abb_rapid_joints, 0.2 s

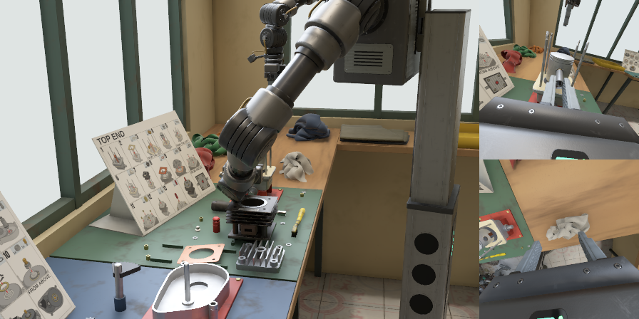R joints 106 40 -125 110 -63 4 -35, 490 -310 1088, 0 0 -100, 21 -98 0, 72. L joints 31 41 -89 88 11 35 -142, 408 77 949, 21 -98 -1, -98 -21 0, 14. Torso joints 922. Base. Camera -261 1545 1435, 41 -87 -28, -90 -43 -1
T_ROB_R: MoveAbsJ [106.4,40.0,-124.8,110.1,-63.3,3.7,-35.1], vmax, fine, tool0;
T_ROB_R: g_MoveTo 72.3;
T_ROB_L: MoveAbsJ [30.6,40.7,-89.0,87.6,11.5,35.4,-141.6], vmax, fine, tool0;
T_ROB_L: g_MoveTo 13.7;
Set_torso [921.5];
Set_base [0.0,0.0,0.0];

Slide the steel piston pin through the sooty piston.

T_ROB_L: MoveAbsJ [30.6,40.6,-89.0,87.6,11.5,35.3,-141.7], vmax, fine, tool0;
T_ROB_L: g_MoveTo 9.4;
